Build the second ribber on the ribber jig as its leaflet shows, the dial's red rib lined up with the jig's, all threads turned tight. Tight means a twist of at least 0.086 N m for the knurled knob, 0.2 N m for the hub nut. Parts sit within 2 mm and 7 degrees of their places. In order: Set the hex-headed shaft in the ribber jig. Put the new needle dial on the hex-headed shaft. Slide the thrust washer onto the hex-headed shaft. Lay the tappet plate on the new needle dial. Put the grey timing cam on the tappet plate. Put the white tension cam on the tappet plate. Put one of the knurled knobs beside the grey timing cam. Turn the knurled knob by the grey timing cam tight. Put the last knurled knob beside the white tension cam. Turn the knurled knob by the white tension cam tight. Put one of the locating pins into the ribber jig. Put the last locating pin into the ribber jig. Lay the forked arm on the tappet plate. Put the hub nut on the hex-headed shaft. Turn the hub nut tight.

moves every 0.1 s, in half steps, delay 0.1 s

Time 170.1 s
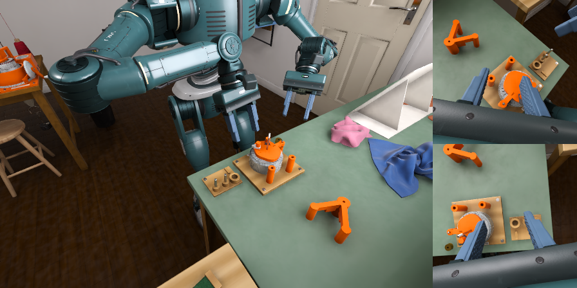C541 R517590359524592468419501441059e433541342 L556592382472569434408501540049e607580477

R457450430477444467500 L405540467503516498500
R462452439481450467505 L410538468502516499494
R468458449486460471500 L410540468502516499500
R476468458490468478500 L404544465503516498496
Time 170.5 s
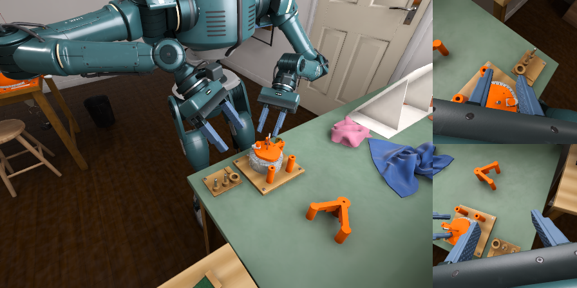C541 R506577341561573470456501410080e398532361 L533603373464572440415501552035e595589462

R485480474494480485500 L409554467503516498500
L425566474502514499500
R499498498 L445564481502510499500
L465550488502506499500
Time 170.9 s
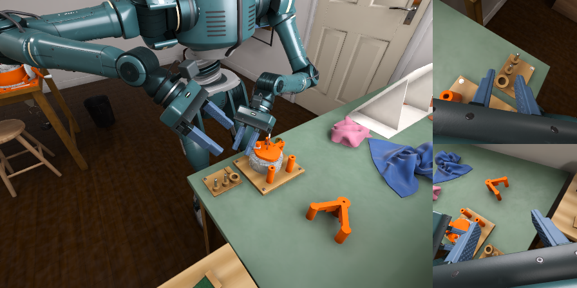C541 R502572335573564477470500405080e391529370 L514615366459574446421501562031e583593451

L483530494
L495514499
hold
hold
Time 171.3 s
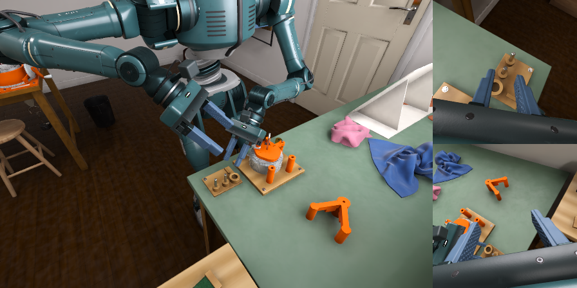C541 R502572335573564477470500405080e391529370 L509622365458574448423501564031e579594450

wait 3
L503498501
hold
hold
L499502498500500500491
